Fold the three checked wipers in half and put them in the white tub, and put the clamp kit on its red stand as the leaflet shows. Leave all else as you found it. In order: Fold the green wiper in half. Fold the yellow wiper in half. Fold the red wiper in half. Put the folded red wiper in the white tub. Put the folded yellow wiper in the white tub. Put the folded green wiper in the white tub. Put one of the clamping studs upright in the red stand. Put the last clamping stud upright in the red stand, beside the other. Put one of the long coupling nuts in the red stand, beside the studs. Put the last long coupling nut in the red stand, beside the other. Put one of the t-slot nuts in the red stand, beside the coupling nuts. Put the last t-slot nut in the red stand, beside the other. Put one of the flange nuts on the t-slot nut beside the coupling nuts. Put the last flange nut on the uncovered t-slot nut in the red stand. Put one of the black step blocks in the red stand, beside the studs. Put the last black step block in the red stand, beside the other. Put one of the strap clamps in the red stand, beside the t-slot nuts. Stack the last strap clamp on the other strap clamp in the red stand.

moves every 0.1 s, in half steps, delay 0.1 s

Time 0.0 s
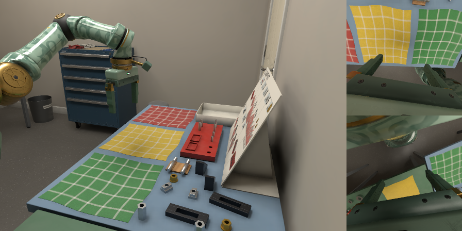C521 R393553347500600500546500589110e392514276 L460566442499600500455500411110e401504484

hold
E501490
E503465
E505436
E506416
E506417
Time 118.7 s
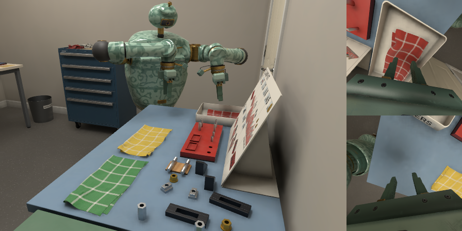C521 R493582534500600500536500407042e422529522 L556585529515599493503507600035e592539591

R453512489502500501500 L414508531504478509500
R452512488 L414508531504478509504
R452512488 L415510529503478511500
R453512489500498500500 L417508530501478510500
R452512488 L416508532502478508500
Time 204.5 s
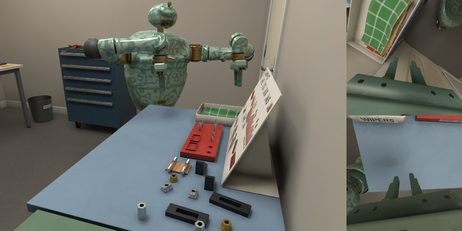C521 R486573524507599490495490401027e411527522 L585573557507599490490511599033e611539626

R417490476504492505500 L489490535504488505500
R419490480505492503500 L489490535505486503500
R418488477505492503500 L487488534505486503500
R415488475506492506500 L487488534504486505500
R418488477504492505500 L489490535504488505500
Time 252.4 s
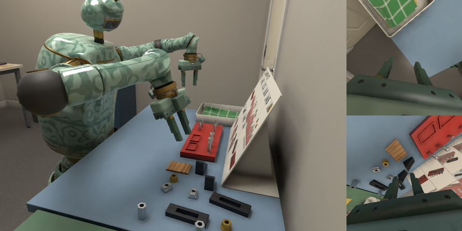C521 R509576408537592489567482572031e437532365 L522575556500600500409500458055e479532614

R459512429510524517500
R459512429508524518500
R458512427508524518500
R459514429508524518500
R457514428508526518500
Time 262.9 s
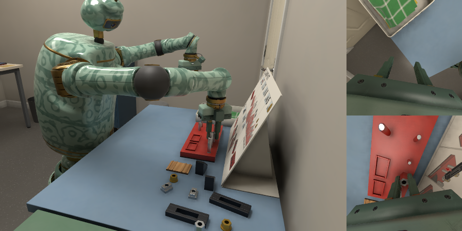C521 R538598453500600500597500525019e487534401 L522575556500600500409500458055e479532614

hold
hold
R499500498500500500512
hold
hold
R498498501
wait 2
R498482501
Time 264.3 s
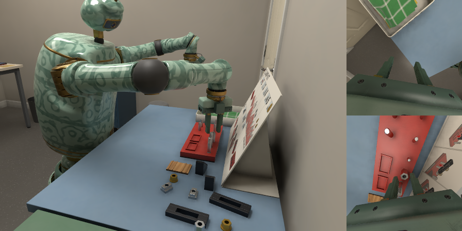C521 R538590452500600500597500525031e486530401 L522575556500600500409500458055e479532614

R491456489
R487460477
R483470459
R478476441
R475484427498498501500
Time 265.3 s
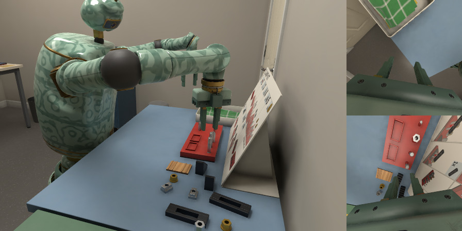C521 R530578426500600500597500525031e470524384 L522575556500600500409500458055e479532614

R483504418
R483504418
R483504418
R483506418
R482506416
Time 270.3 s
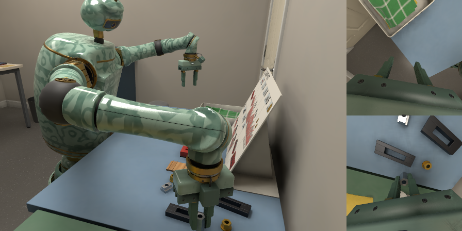C521 R517597350500600500597500524019e445537366 L522575556500600500409500458055e479532614

R506452547
R507450561501498502500
R508452567
R511456572
R510462575
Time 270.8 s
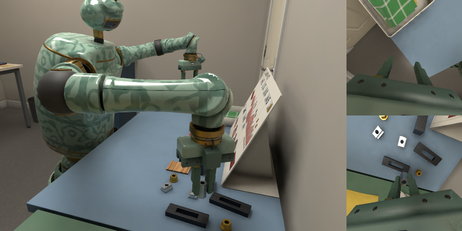C521 R518584362500600499597500524019e445531367 L522575556500600500409500458055e479532614

R512470578
R515478583
R517488587
R517494587
R518494589
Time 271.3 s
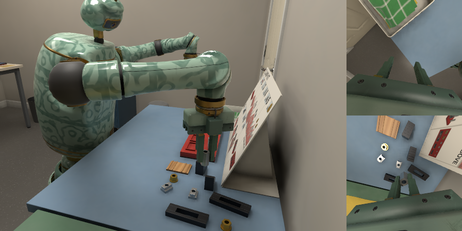C521 R522578384500600499597501524019e451528370 L522575556500600500409500458055e479532614

R518494589
R517494587e540486526
R518494589e543484531
R520492588
R518492589
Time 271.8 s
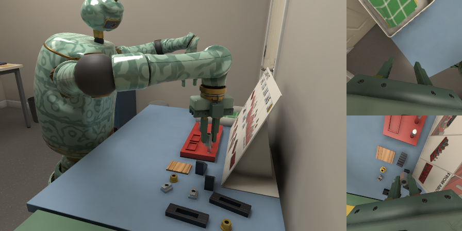C521 R527577407500600499597501524019e462525377 L522575556500600500409500458055e479532614

R517494587
R517494587
R518494589
R520494588
R520496583
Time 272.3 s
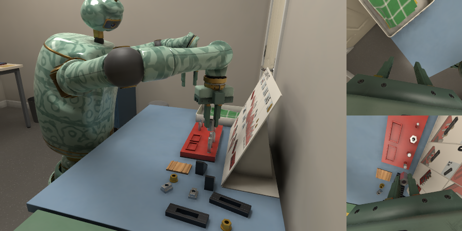C521 R533576432500600500597501525019e474522388 L522575556500600500409500458055e479532614

R519500581
R519506579
R521512573
R521518564
R516520553
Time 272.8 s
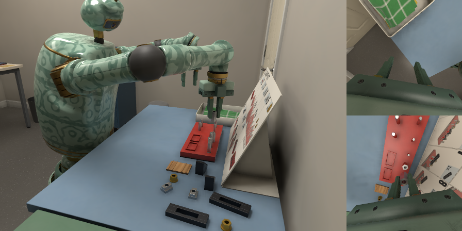C521 R538577453499600500597501525019e485523403 L522575556500600500409500458055e479532614

R510526538
R507528524
R503530510
R499532503
R498534501
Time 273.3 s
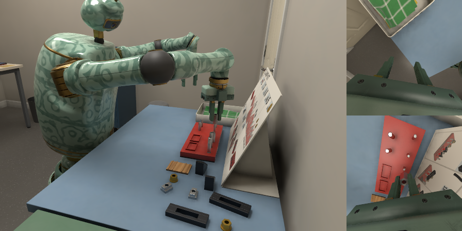C521 R541584462500600500597500525019e490527410 L522575556500600500409500458055e479532614

R501530502
R500518500
hold
hold
hold
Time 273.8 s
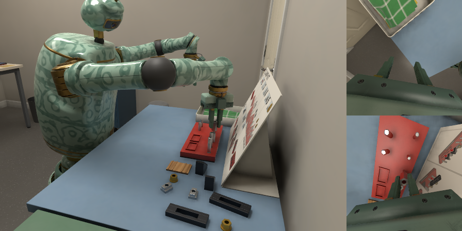C521 R541591462500600500597500525019e490530410 L522575556500600500409500458055e479532614

hold
hold
R498500501500494500500
R499502503500486500500
R499504503500480500500
R498504501499482498500
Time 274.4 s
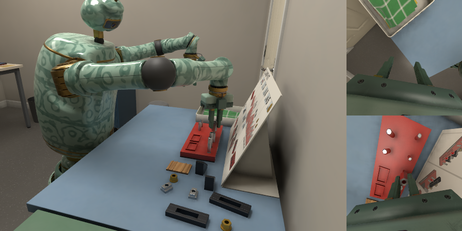C521 R541591463500600500595500531019e490530410 L522575556500600500409500458055e479532614

R498504501499490498500
R500506500500496500500
R500508500
R497508499
R497506499
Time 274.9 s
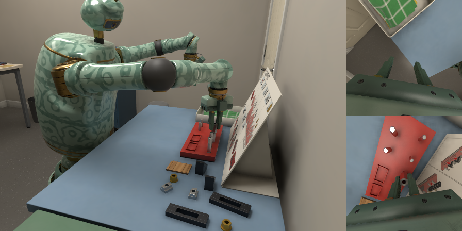C521 R541593463500600500593500538019e491531410 L522575556500600500409500458055e479532614

R497508499
R500508500
R500508500
R498508501
R498506501
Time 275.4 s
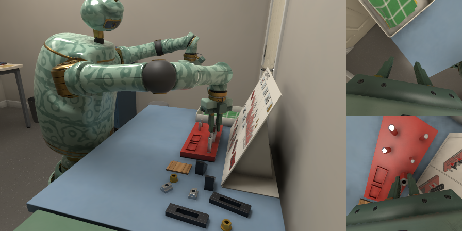C521 R541596463500600500593500538019e491533410 L522575556500600500409500458055e479532614

R499506498
R499508498
R497508499
R498506501
R498506501
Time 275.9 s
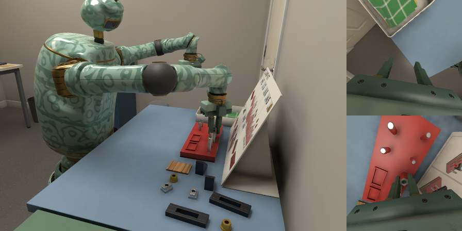C521 R541598463500600500593500538019e491534410 L522575556500600500409500458055e479532614

R500508500
R500498500
hold
hold
hold
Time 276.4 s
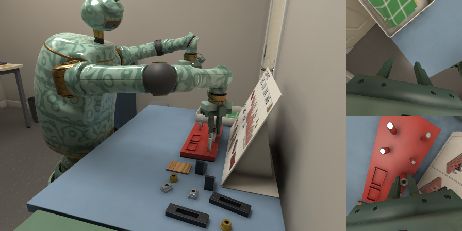C521 R541598463500600500593500538019e491534410 L522575556500600500409500458055e479532614

hold
hold
R498500501500500500512
hold
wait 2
R497482499
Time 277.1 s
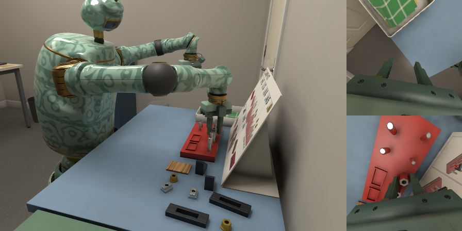C521 R541598463500600500593500538031e491534410 L522575556500600500409500458055e479532614

R497464499
R497452499
R497448495500502500500
R493446483500510500500
R487446473500518500500
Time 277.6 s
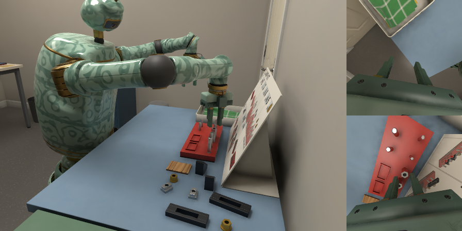C521 R541588462500600500593500536031e490529410 L522575556500600500409500458055e479532614

R480456456500522500500
R474470439500526500497
R471482425501530502500
R468490419501530502500
R468496415500530500500
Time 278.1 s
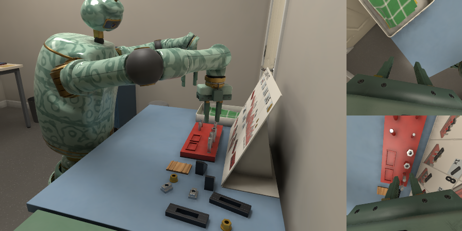C521 R535579447500600500599500513028e483524398 L522575556500600500409500458055e479532614

R469500417498528501500
R470502418499524503500
R472506419501518502500
R475508420500514500500
R476510422498514501500
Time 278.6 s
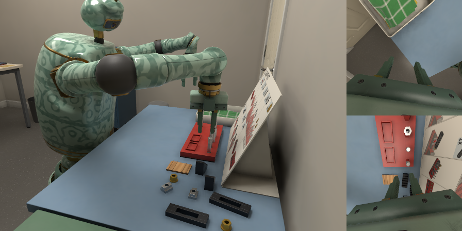C521 R527580424500600501600500491028e469526382 L522575556500600500409500458055e479532614

R475512420498514501500
R475512420500514500500
R475510420500516500500
R476510422498516501500
R476514426498514501500
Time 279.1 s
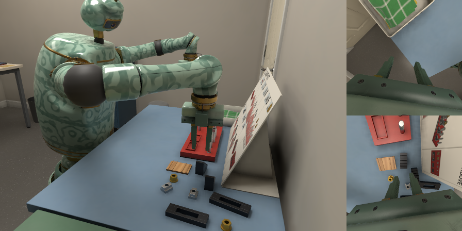C521 R521583403500600501597500478028e456530372 L522575556500600500409500458055e479532614

R479518431500514500500
R482526441
R484532452
R488536463
R491536473
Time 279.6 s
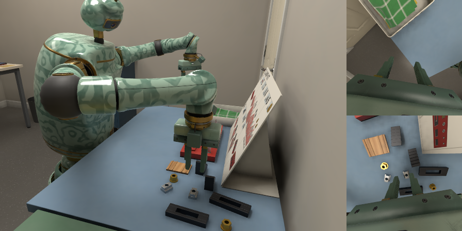C521 R516590387500600501595500470028e446534367 L522575556500600500409500458055e479532614

R494534478
R495530487
R496528493
R498524497
R499514498
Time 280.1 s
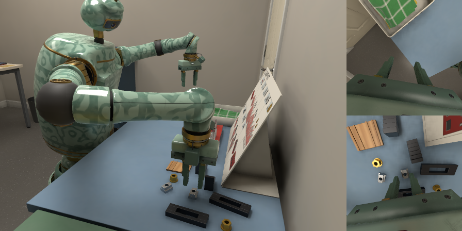C521 R515599382500600500596500470028e444537366 L522575556500600500409500458055e479532614

hold
hold
hold
R500502500500500500496
R499506498500500500493
R499508498
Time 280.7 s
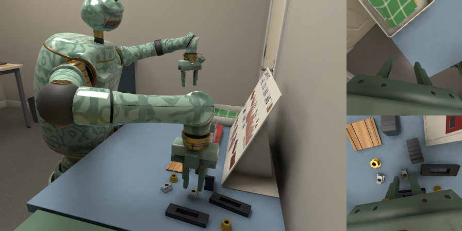C521 R515600382500600500596500470024e444538366 L522575556500600500409500458055e479532614

R500508500
R500508500499498498500
R500508500
R499504498
R500500500500500500497
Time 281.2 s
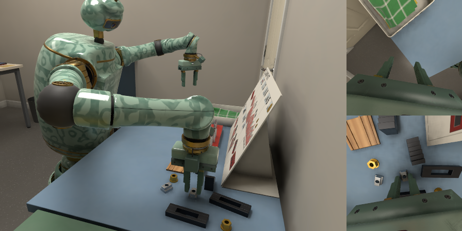C521 R516603382500600500596500471021e444539366 L522575556500600500409500458055e479532614

hold
hold
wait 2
R499500498
R499504498
R498506501
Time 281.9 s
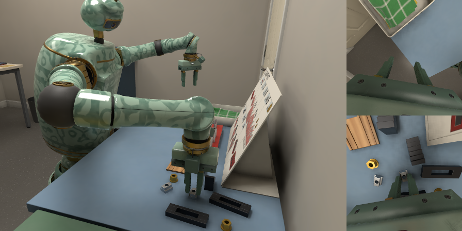C521 R516603382500600500596500471018e445539366 L522575556500600500409500458055e479532614

R498506501
R500506500
R500506500
R498506501
R498498501
hold
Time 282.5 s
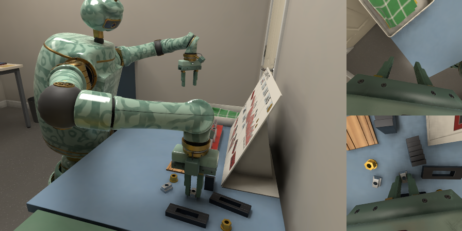C521 R516605382501600500596499471018e445539366 L522575556500600500409500458055e479532614

hold
hold
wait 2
R499500498500500500482
hold
hold
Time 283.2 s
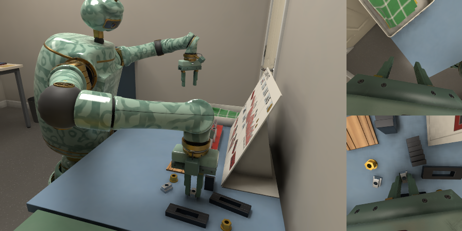C521 R516605382500600500596500471013e445539366 L522575556500600500409500458055e479532614

hold
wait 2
R498480501
R499460503
R501448506500498500500
R502448515499498503500
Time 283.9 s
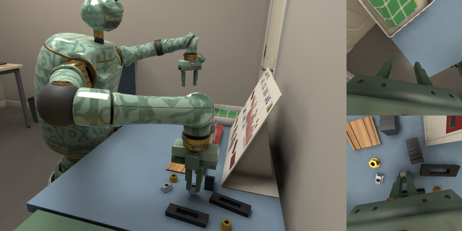C521 R516599382501600500596499471013e444538366 L522575556500600500409500458055e479532614

R505444529
R508444542
R512444553500498500500
R516448560
R516462565
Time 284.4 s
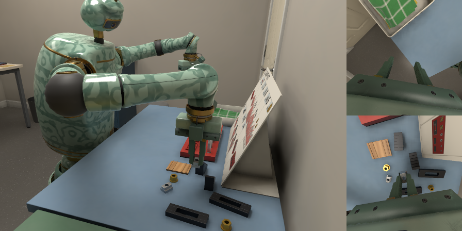C521 R518585392500600500596500473013e448533368 L522575556500600500409500458055e479532614

R519472570
R519482570
R522486570
R522488570
R522490570
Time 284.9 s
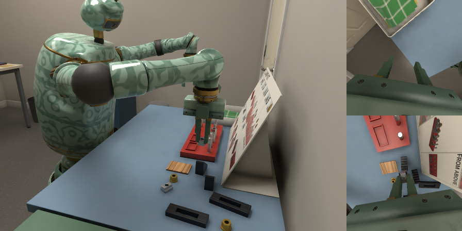C521 R524579411499600500596500473013e459529374 L522575556500600500409500458055e479532614

R522490570
R522490570
R522490568e542482541
R522492570e540486542
R522494570
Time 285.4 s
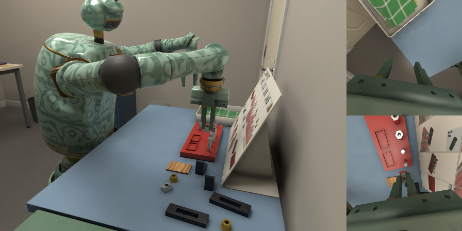C521 R530577430499600500596501473013e471526384 L522575556500600500409500458055e479532614

R522498570
R523498572
R523502572
R522502570
R522502570
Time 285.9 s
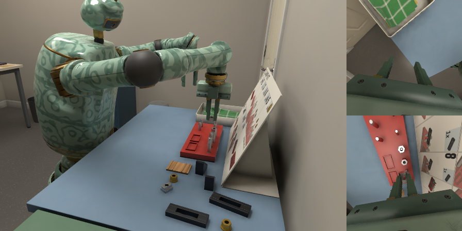C521 R536577449499600500596501473013e482525397 L522575556500600500409500458055e479532614

R521502569499500498500
R519504565
R518508559
R518514552
R515520542
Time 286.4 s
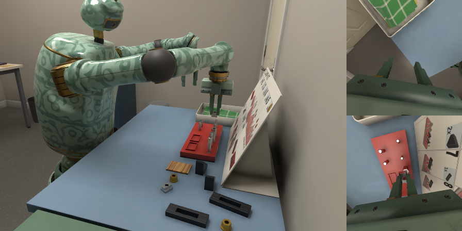C521 R541579467499600499596501473013e490526413 L522575556500600500409500458055e479532614

R511524535
R507524524
R504524516
R502522508
R499518503
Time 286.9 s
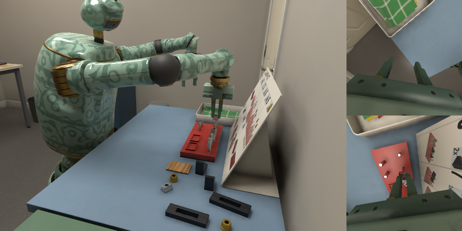C521 R544586474499600500596500473013e494529420 L522575556500600500409500458055e479532614

R498510501
R497506499
hold
hold
R500498500
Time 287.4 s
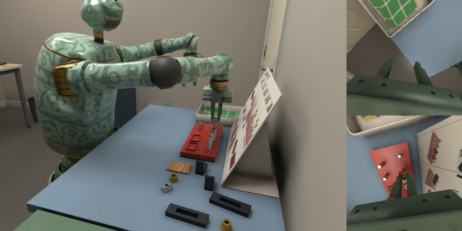C521 R544588474500600500596500473013e494531421 L522575556500600500409500458055e479532614

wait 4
R498502501
R498504501
R498504501
R497506499
R497508499
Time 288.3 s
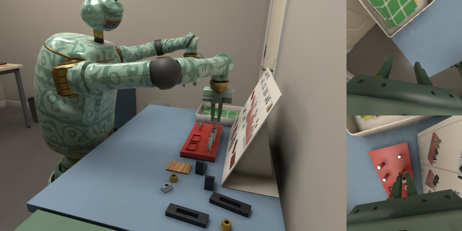C521 R544589474500600500596500473013e494532421 L522575556500600500409500458055e479532614

R498508501
R498508501
R498510501
R499510498
R499508498
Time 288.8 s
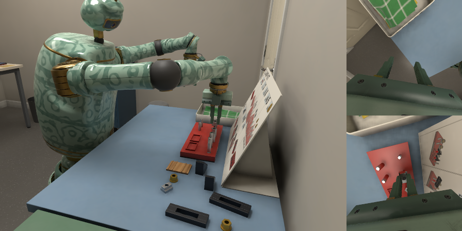C521 R543592474500600500596500473013e494533421 L522575556500600500409500458055e479532614

R500508500
R498510501
R498510501
R497508499
R499508498
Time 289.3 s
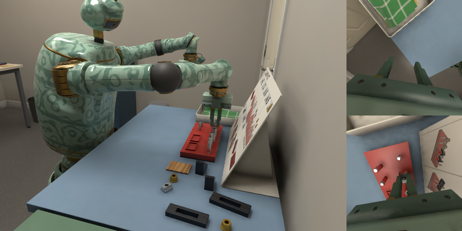C521 R543595474500600500596500473013e494535421 L522575556500600500409500458055e479532614

R500510500
R498510501
R498508501
R499508498
R499508498
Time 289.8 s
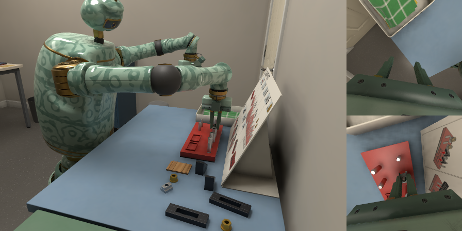C521 R543598474500600500596500473013e495537420 L522575556500600500409500458055e479532614

R498508501
R498510501
R498510501
R500498500
hold
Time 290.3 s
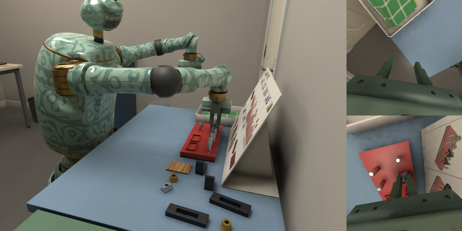C521 R543599474500600500596500473013e495538420 L522575556500600500409500458055e479532614

hold
hold
hold
hold
R497498499500500500510
R497498499500500500505
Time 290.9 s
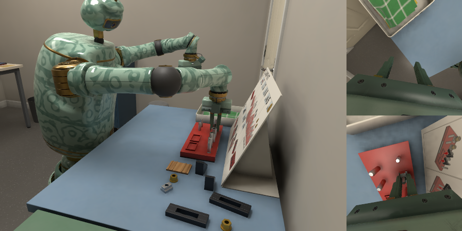C521 R544599474500600500596500473013e495538421 L522575556500600500409500458055e479532614

hold
hold
R500500500
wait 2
R498480501
R497462499
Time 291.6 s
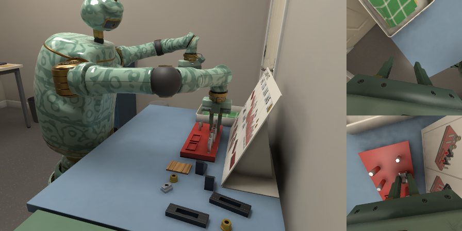C521 R543599474499600500596500473018e495538421 L522575556500600500409500458055e479532614

R496448498
R492448493
R487448485
R478448473
R469458458500506500500
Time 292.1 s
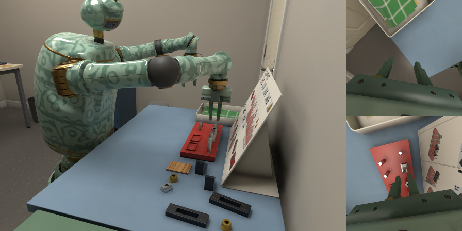C521 R542586472500600500596500473018e493530418 L522575556500600500409500458055e479532614

R464472445500512500500
R459486436501514502500
R458494430501516502500
R457496428501516502500
R457496428501514502500
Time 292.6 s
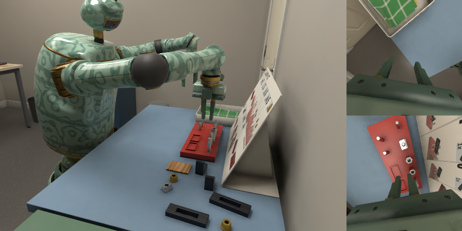C521 R532581456500600500593500462018e485527402 L522575556500600500409500458055e479532614

R456498426499514503500
R456502424498516501500
R456506424498516501500
R458510423501518502500
R457512421501518502500
